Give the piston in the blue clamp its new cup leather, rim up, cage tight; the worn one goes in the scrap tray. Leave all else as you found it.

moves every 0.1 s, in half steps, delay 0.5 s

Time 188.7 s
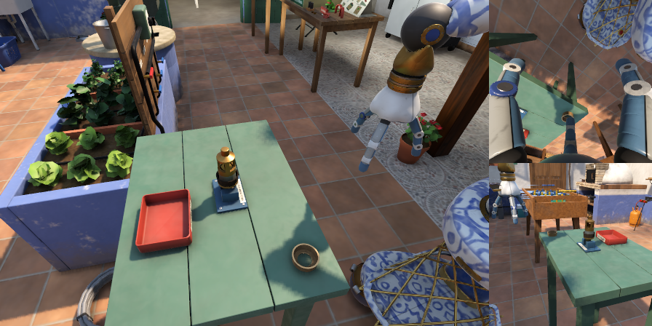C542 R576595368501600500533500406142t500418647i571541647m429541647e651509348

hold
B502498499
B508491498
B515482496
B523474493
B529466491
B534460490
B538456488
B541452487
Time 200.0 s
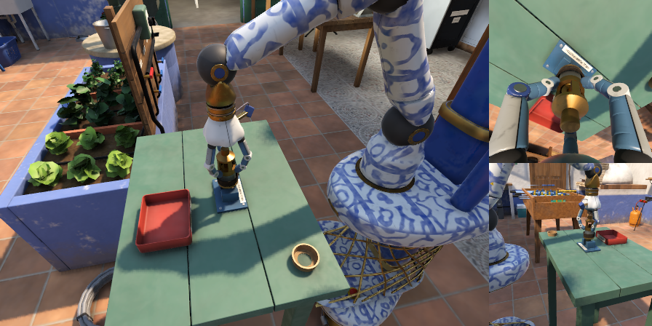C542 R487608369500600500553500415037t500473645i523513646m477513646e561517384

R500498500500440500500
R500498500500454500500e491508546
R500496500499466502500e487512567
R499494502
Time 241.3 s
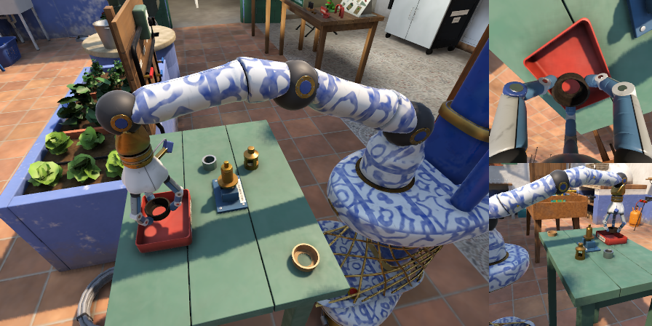C542 R447619345500600500564500423049t500468646i528516646m471517646e523558372

R512504502499462502500m519487492
R509506505500464500500
R507504503502464501500
R507506501500464500500
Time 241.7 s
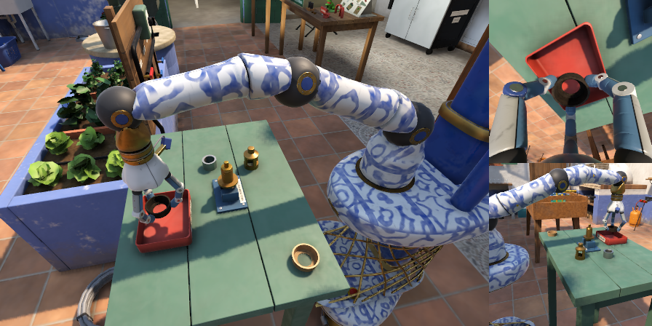C542 R448617346500600500574500432049t500468646i528516646m471517646e524556374

R507504501500466500500
R506506502500466500500
R506506502500464500500
R504506501499464502500
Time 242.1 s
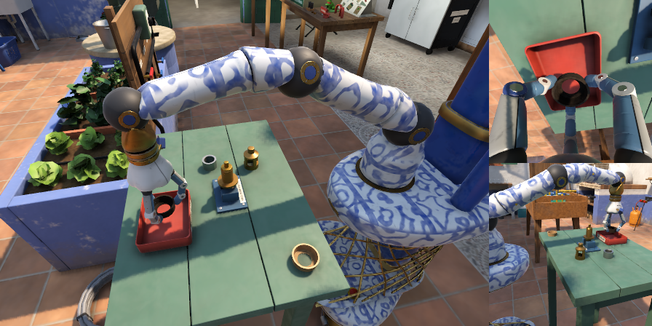C542 R450618346500600500588500453049t500468646i528516646m471517646e525553376

R504508501499464502500
R504508501500464500500
R503510500500466500500
R503514500500472500500
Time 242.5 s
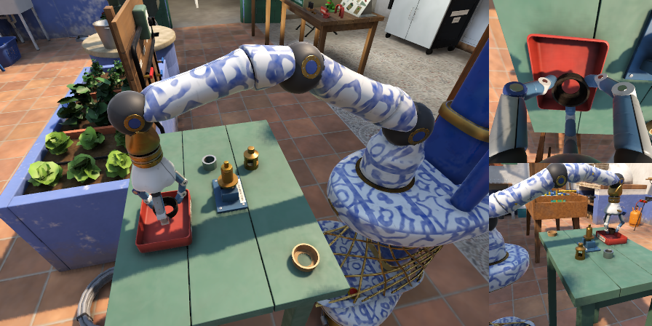C542 R451620346500600500598500481049t500468646i528517646m471517646e526551378

R502518501500478500500
R499526502500488500500
R500534500
R500530500
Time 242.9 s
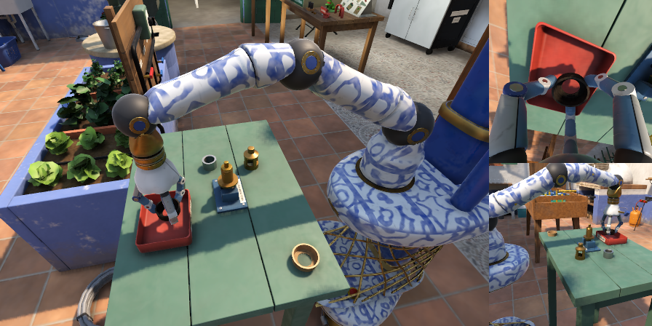C542 R452622346500600500600500508049t500468646i528517646m471517646e526551380

R500520500
R500510500
hold
hold
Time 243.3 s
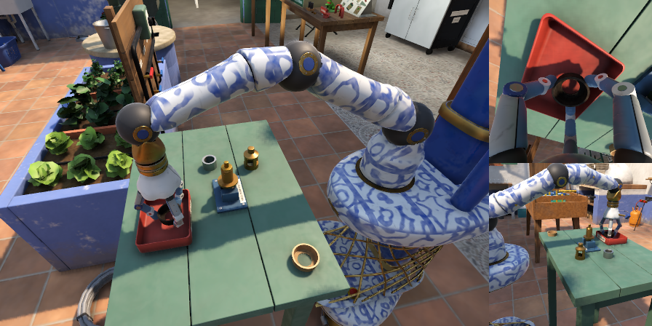C542 R452627346500600500598500519049t500468646i528516646m471517646e525553380

Rt500508498i490494497m510494497
Rt500499500i499500500m501500500
R500500500i501500500m499500500
R500498500t500499500i501501500m499501500
Rt500498500i502501500m498501500
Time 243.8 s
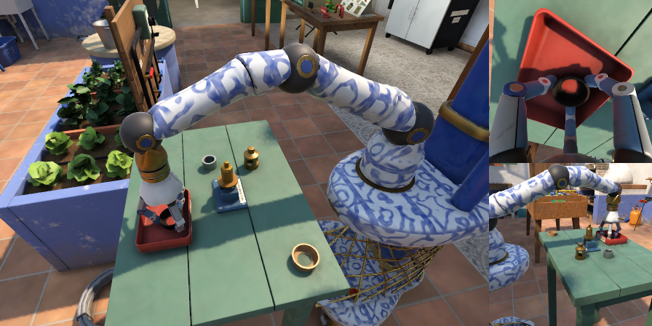C542 R452630346500600500598500518053t500466646i530517646m469518646e525553381

R500494500t500498500i502501500m498501500
R500482500t500493500i505503500m495503500
R503468500500498500500m496502500
R514458496
R529452490i502501500
R556456481500498500500
R578466473500496500500e549432519
R592476469500496500500
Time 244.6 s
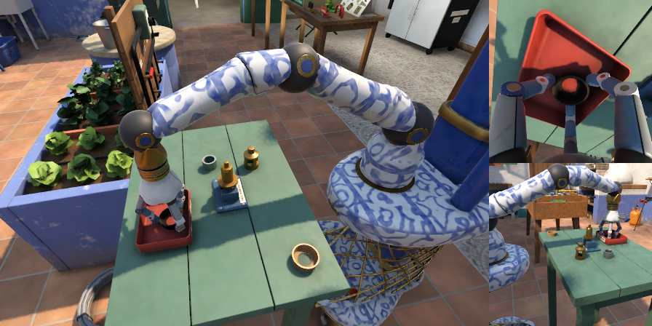C542 R452627346500600500598500518061t500462646i533519646m466519646e525552381

R599484467501496498500
R602488467500496497500
R599494467500496497500
R600498465500494497500
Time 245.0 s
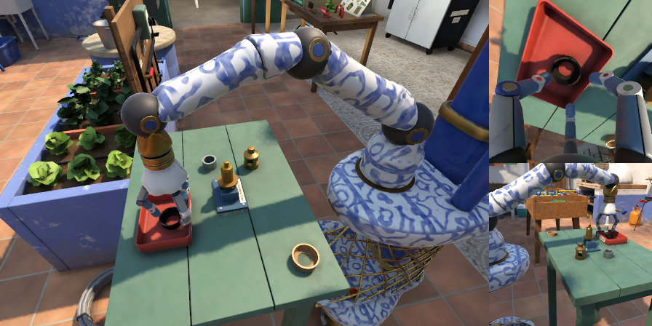C542 R461618344499600500598501520066t500459646i535521646m465520646e533540383

R600500465
R600500465500496497500
R600504465500496497500
R600506465501494498500
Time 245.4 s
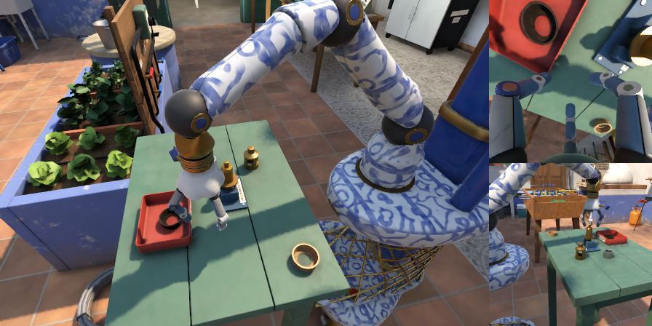C542 R482615337499600500597501523066t500459646i535521646m465520646e546527384

R599508467
R592510469498496499500
R578512473
R556512481500498497500
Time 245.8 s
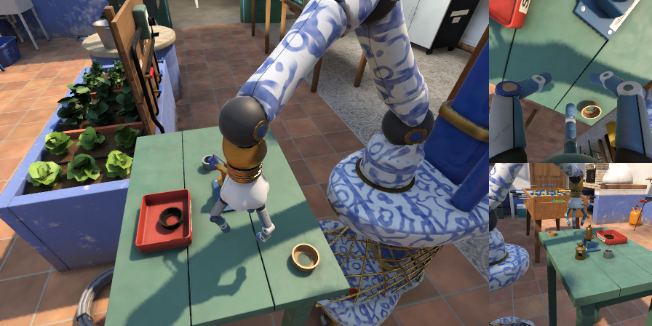C542 R504615330499600500597500526066t500459646i535521646m465520646e558519382

R536510488
R517506495
R506502499
hold
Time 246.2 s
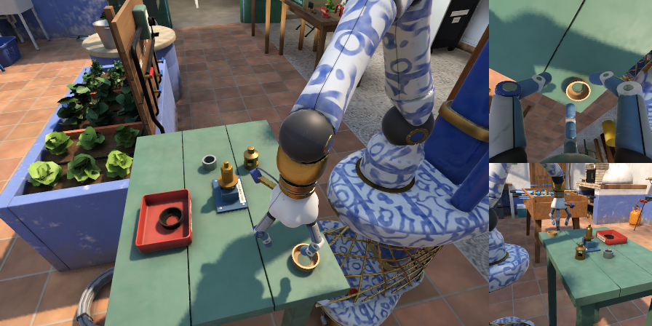C542 R524618323499600500596501529066t500459646i535521646m465520646e567514380

hold
R497514500t500498500i502501500m498501500
R494528501
R494538501
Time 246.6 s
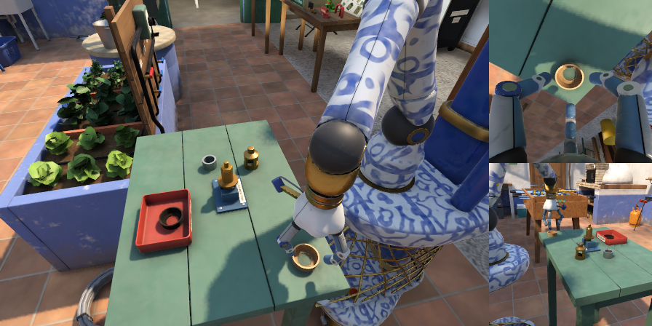C542 R531619321500600500596500529066t500459646i535521646m465520646e568514379

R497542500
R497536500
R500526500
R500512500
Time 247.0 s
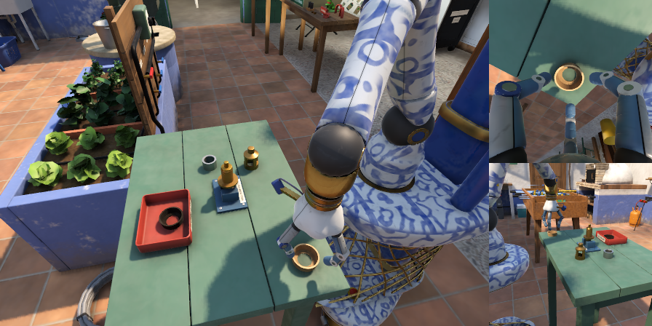C542 R530622321500600500596500529068t500457646i536521646m464521646e566515378

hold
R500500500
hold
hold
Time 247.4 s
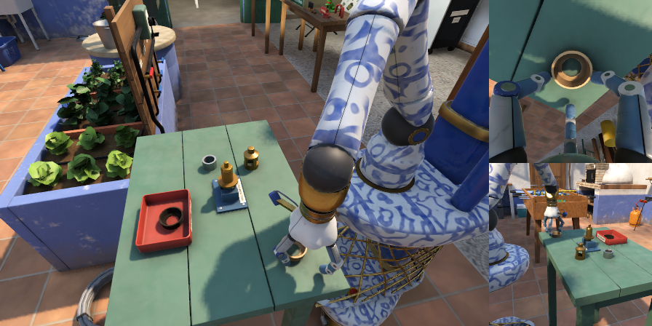C542 R530630321500600500596500530070t500457646i537522646m463521646e561518377

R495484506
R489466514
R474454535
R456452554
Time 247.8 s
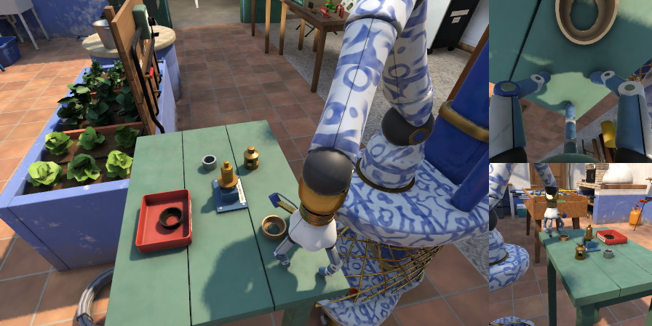C542 R530631321500600500596500529070t500457646i537522646m463521646e561518377

R446460567
R446474567502500501500
R458490551
R472502534
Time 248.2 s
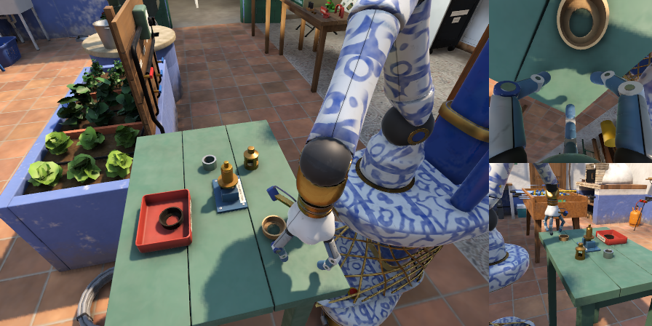C542 R528626323500600500596500530070t500457646i537522646m463521646e563517378

R487506516
hold
hold
R500500500
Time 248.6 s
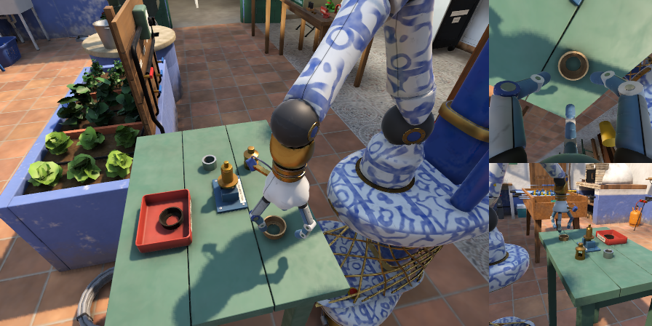C542 R517619337500600500596500529070t500457646i537522646m463521646e567514385

R500502500
R502514501
R500528503
R500538503
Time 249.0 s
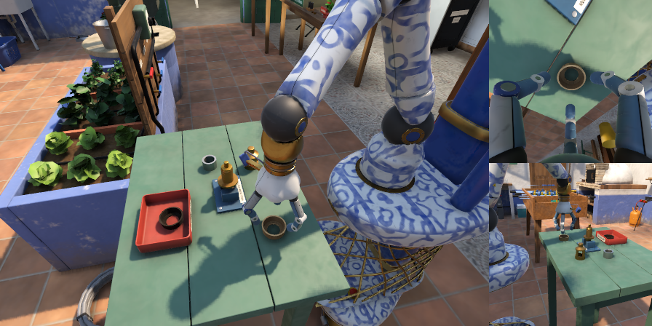C542 R515619340500600500596500529070t500457646i537522646m463521646e566515386

R500540503
R502536501
R500526500
R500512500
hold
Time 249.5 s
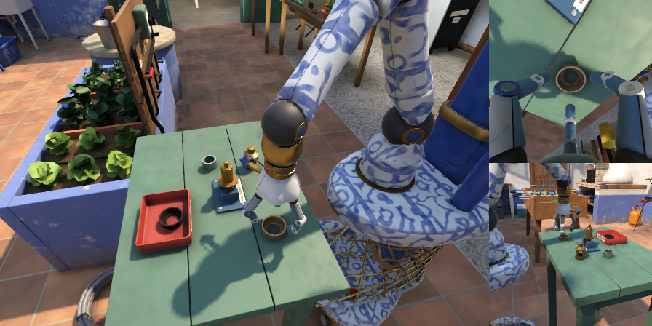C542 R515623340500600500596500530070t500457646i537522646m463521646e565515386

R500500500
hold
hold
hold
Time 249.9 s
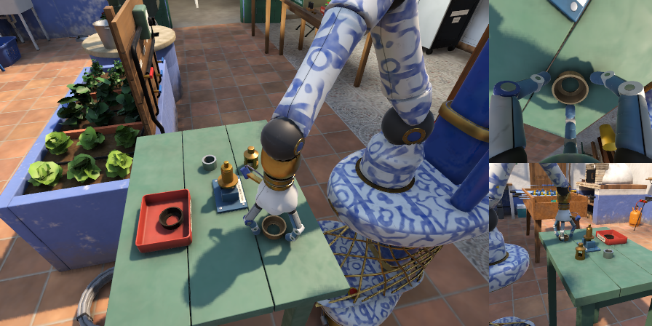C542 R515630340500600500596500530070t500457646i537522646m463521646e560518386

Rt500505500i496497500m505498500
Rt500510500i491495500m509495500
Rt500511500i490494500m510494500
Rt500504500i497498500m503498500
Rt500504499i495497499m506497499
Rt500510497i488493496m513492495
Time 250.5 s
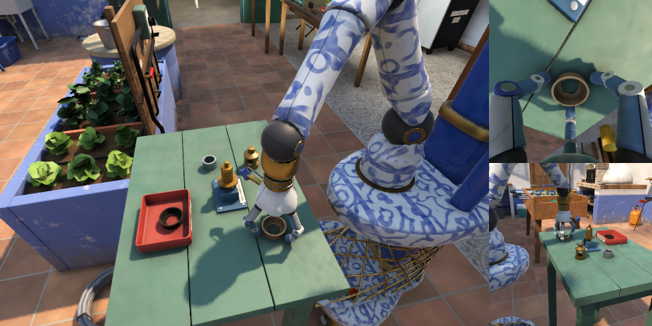C542 R515631340500600500596500529069t500458646i537521646m463521646e560518386

Rt500516495i480489492m521488492
hold
R500490500
R499476502m518489492
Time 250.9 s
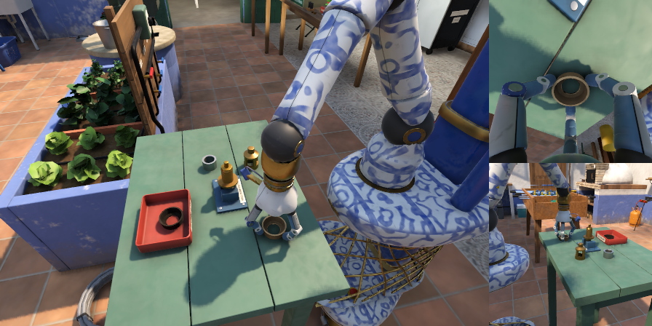C542 R515631340500600500596500529053t500465646i530517646m470518647e560518386

R492456509500502500500
R482436519500504500500
R472424531498506499500
R459420544498508499500
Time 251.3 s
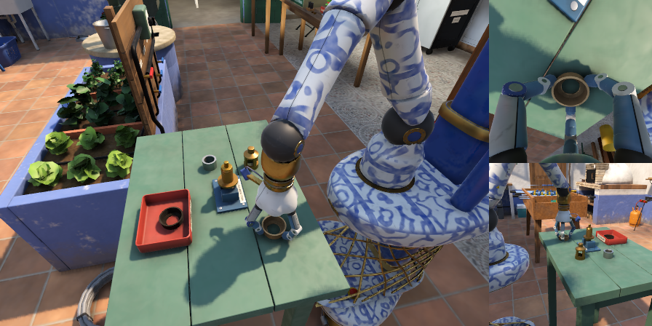C542 R515630340500600500596500529050t500467646i528516646m472517646e560517386

R450424552501510498500
R445430556501510498500
R440436562501510498500
R437444565500510500500
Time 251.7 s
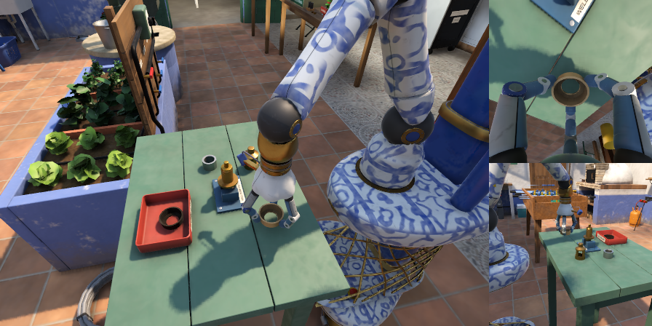C542 R511617344499600500596501527050t500467646i528516646m472517646e567514388

R440458562502510501500
R445478558503508500500
R459498544501506498500
R474516525500504500500t500515495i482490493m518488493
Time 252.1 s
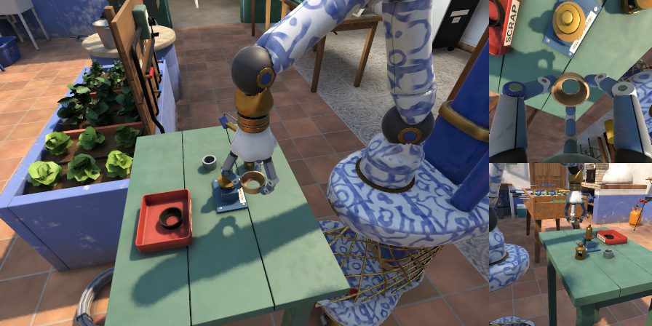C542 R501603354500600499598500520050t500467646i528516646m472517646e569514390

R490520510
hold
hold
hold
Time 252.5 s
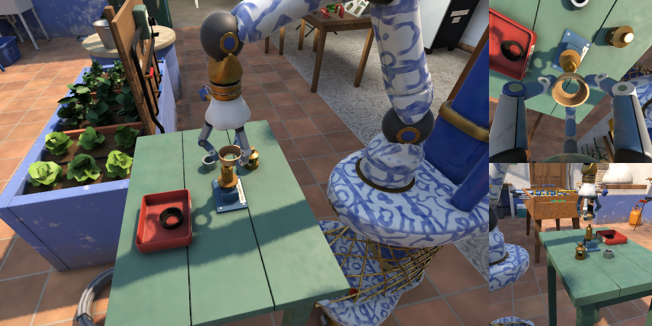C542 R488596367501600500599499514050t500467646i528516646m472517646e563517395

R502512501
R502528501
R502536501
R500540500
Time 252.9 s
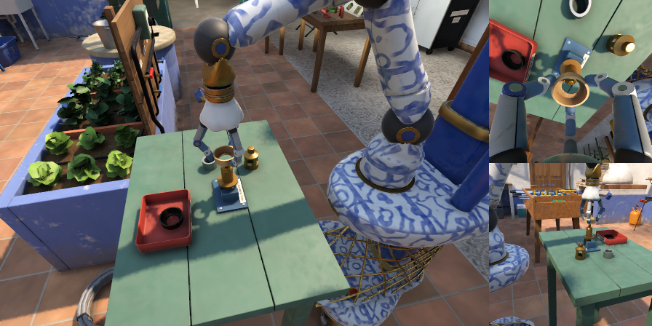C542 R487599369500600500599500513050t500467646i528516646m472516646e561518396

R500540500
R500540500
R500538500
R500534500
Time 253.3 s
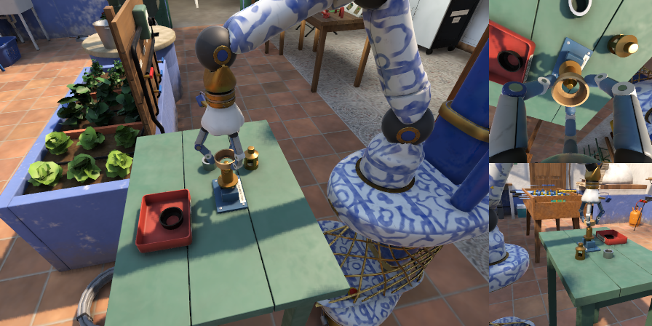C542 R487604369500600500599500513050t500467646i528516646m472516646e560518396

R501526498
R500518500
R500508500
hold
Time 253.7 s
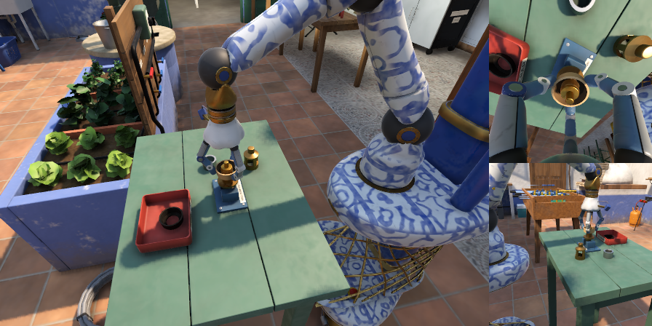C542 R487611369500600500599500513050t500467646i528516646m472516646e558519397

hold
Rt500508498i491495497m509493497
R500500500t500499500i499500500m501500500
R500498500i501500500m499500500
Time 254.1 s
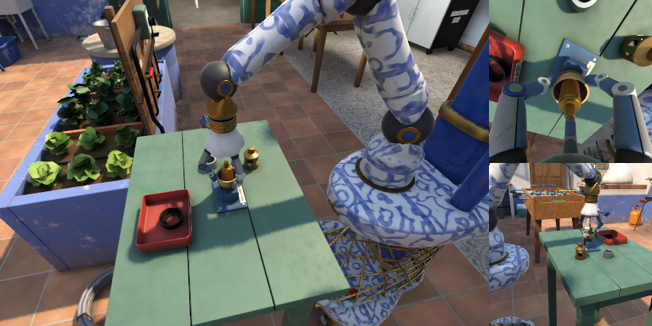C542 R487617369500600500599500513049t500467646i528516645m472516646e556521397

Rt500499500i501501500m499501500
R500498500t500498500i502501500m499501500
R500494500t500497500i502501500m498501500
R500482500t500494500i505503500m495503500
R502466501
R500442503500502500500
R497426507500506500500
R487428523500508500500i501501501
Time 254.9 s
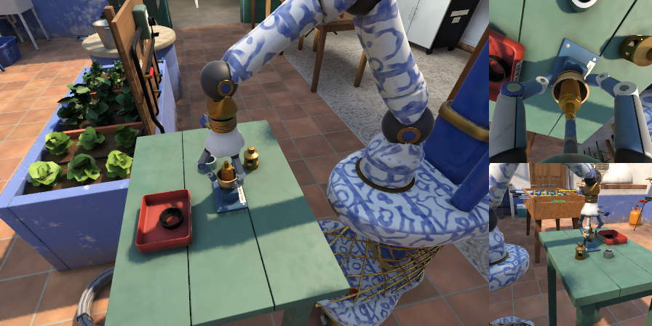C542 R487616369500600500599500513056t500464646i531518646m469518646e556521397

R476444542500510500500
R463476565501514498500
R456508580501516498500
R453536583500516500500
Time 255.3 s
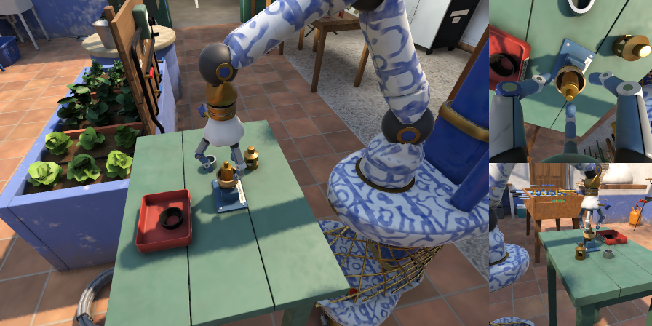C542 R487604369500600500599500511065t500459646i535520646m465521646e560518396

R455556577500516500500
R464568561500514500500
R473570545502512501500
R486556527500508503500
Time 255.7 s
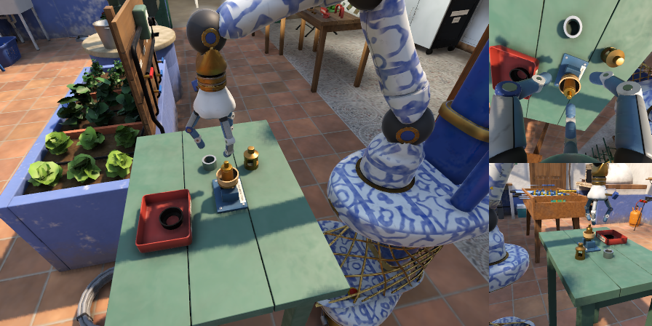C542 R481598380500600500600500503066t500459646i536521647m465521646e559519398

R494540511500504503500
R499520504502502501500
R500506500
hold
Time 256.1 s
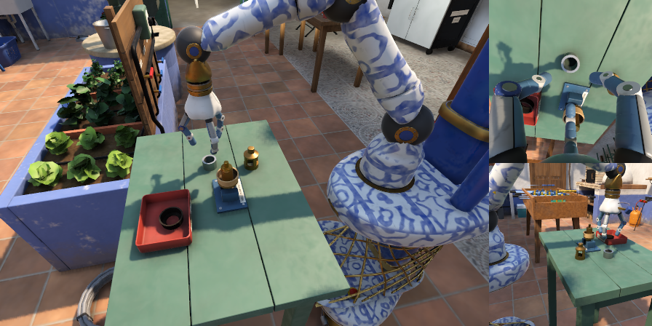C542 R472610395501600500600499492066t500459646i536521647m465521646e551526405

hold
R500512500t500502501i497498500m502499501
R502524501t500501500i497498499m502499500
R502532501t500507499i491494498m509495498
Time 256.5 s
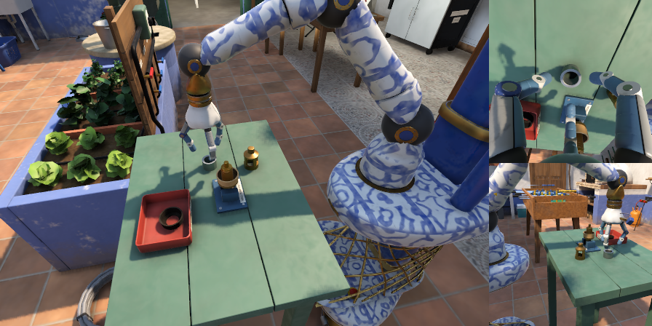C542 R471617397500600500599500489066t500459646i536521647m465521646e547529407

R502536501t500503500i498499500m502498500
R500532500t500506499i493496499m507496499
R500522500t500499501i502501501m498501501
R501512498
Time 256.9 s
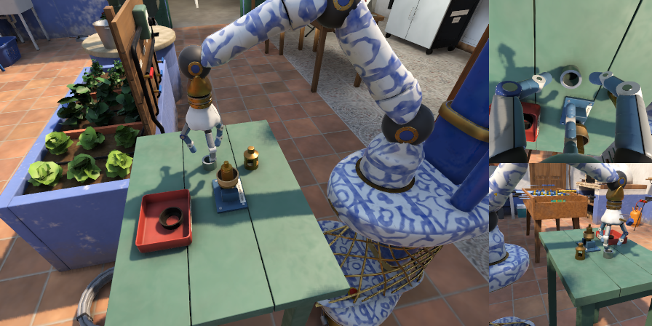C542 R471620397500600500599500489064t500460647i534520647m466520647e547529407

Rt500498501
R500500500
Ri501501500
hold
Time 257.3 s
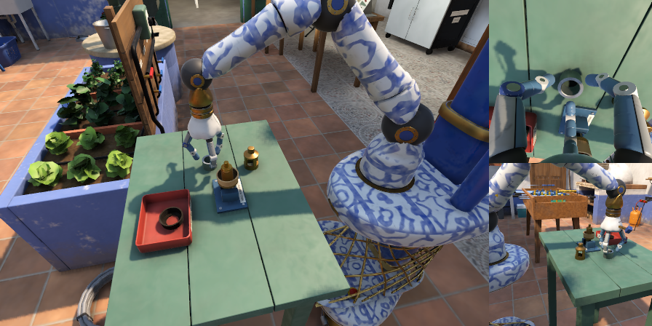C542 R471626397500600500599500489052t500465646i529516646m471517646e545531408

hold
Rt500506500i495497500m505497500
Rt500512500i490494500m509495500
Rt500512500i490494500m510494500
Rt500502499i497499499m503499499
Rt500506498i492495497m509495497
Rt500513495i485491493m516491493
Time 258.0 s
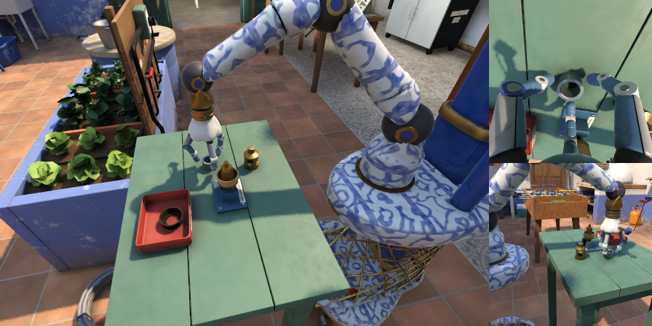C542 R471627397500600500599500489056t500464647i531518647m469518646e545531408

Rt500517494i480489491m520488491
hold
R500490500i482489491
R500476500
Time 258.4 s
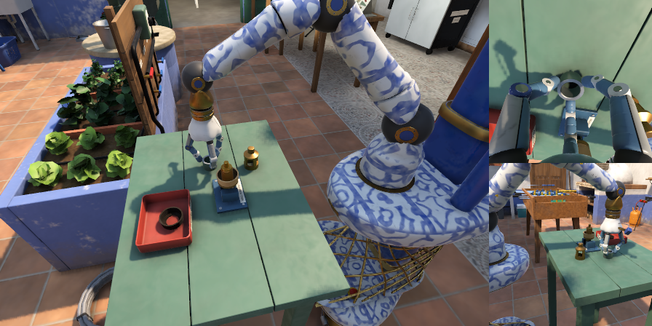C542 R471627397500600500599500489041t500472647i525514647m475515647e545531408

R505458494
R510438485
R515424471
R523420459
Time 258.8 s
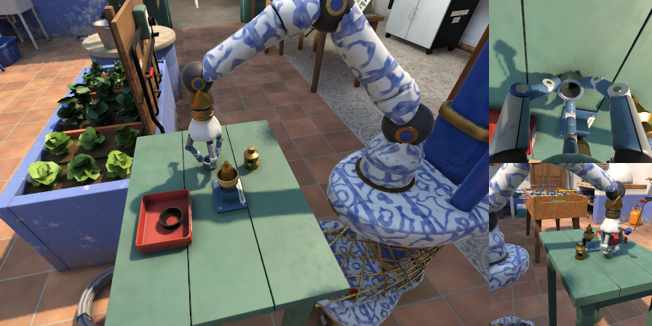C542 R471626397500600500599500489037t500474646i522514646m476513646e545531408

R529420449
R532424441
R535430438
R536438434
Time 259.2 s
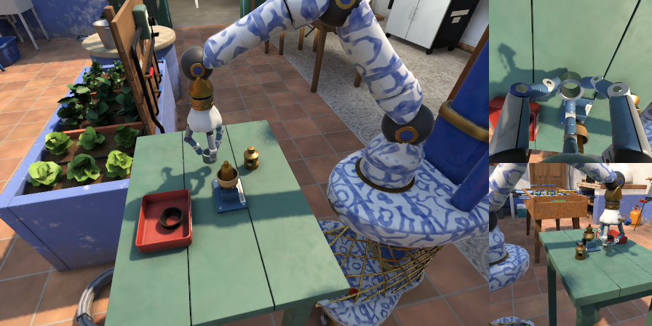C542 R473614394499600500599501489037t500474646i522514646m476513646e550526405

R536456436
R534476442
R523498459
R512514476
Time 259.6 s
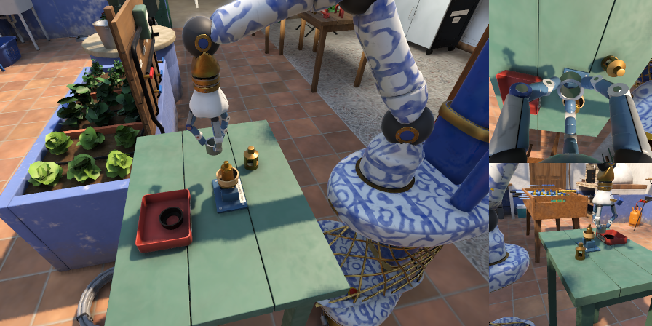C542 R479600384499600500599501489037t500474646i522514646m476513646e556521400

R505518491i483488492m519490491
hold
R500502500
hold
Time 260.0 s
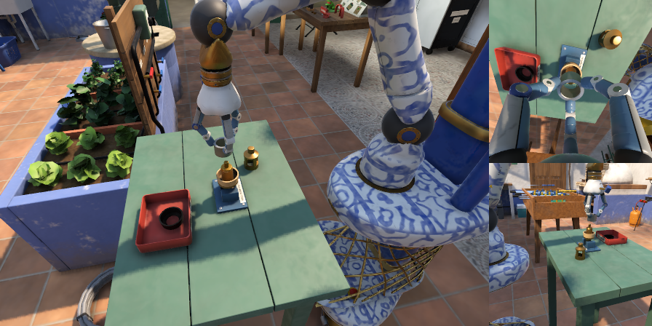C542 R486592371499600500599501489037t500474646i522514646m476513646e563517395

hold
R500512500
R500524500
R500534500
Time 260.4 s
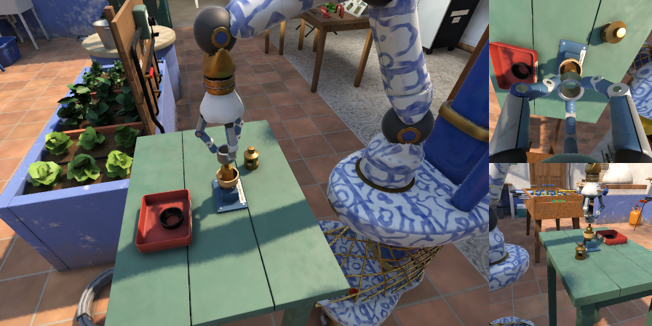C542 R487595369500600500599500489037t500474646i523513646m477514646e563516394

R500536500
R500538500
R501538498
R501536498
R500532500
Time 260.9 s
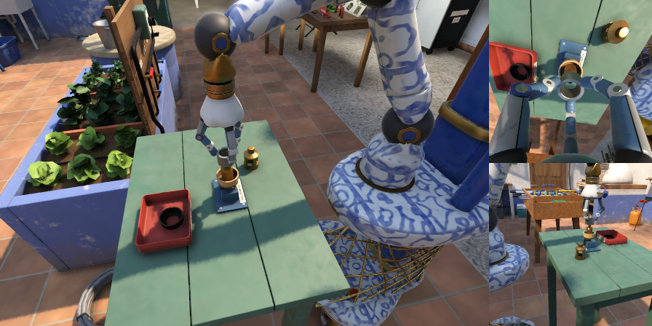C542 R487598369500600500599500489037t500474646i523513646m477514646e562517394

R500524500
R500516500
hold
R502502501
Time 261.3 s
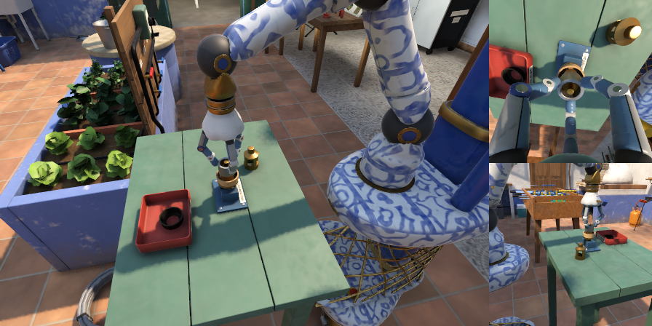C542 R487607369500600500599500489037t500474646i523513646m477514646e559519395

hold
hold
Rt500508497i491494496m509494496
R500500500t500501500i499500500m501500500
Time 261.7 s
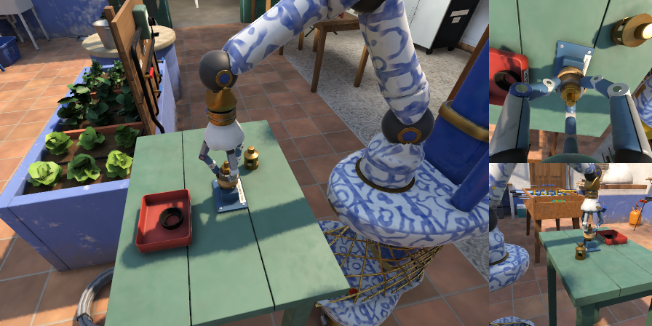C542 R487612369500600500599500489037t500474646i523513646m477514646e558519395

Rt500499500i501500500m499501500
R500496500t500499500i501501500m499501500
R500486500t500498500i502501500m499501500
R500472503t500498500i502501500m498501500
R507462513500502500500t500492500i507504500m493504500
R514458527m494503500
R528470548t500494500
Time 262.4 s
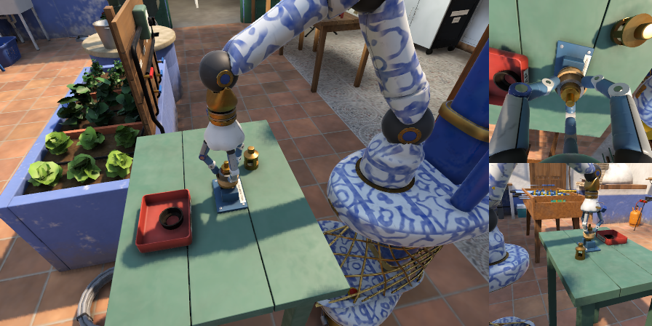C542 R487612369500600500599500489040t500472647i524514646m475514646e558519395

R537490569500502500500
R544508579
R544520579501502498500
R539528573
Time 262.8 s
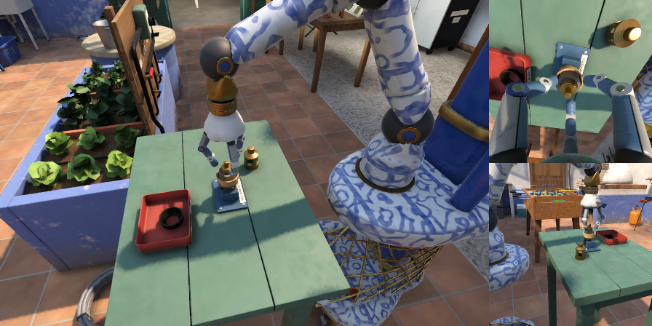C542 R488605371499600500599501488050t500467647i528516646m472517646e561518395

R532530559501502498500
R523528542
R514522524
hold
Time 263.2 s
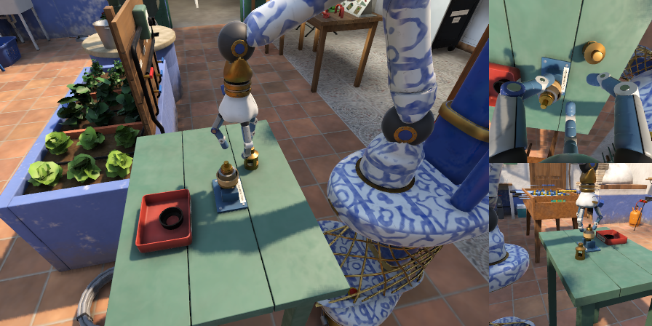C542 R496604385499600500599501487057t500463647i532518646m469518646e571513396

R502502501
R500500500
hold
hold
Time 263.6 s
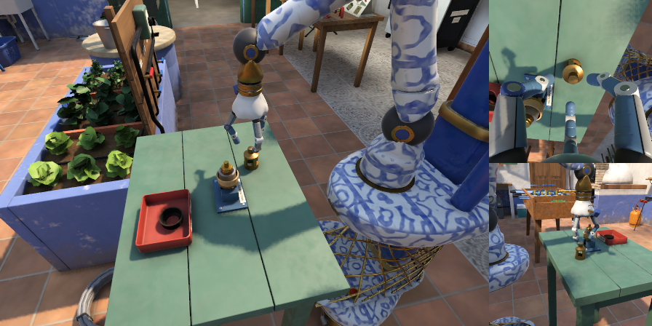C542 R502611397500600500599500486057t500463647i532518646m469518646e575512398

hold
R500514500
R500532500
R500552500
R503564500
R502560501
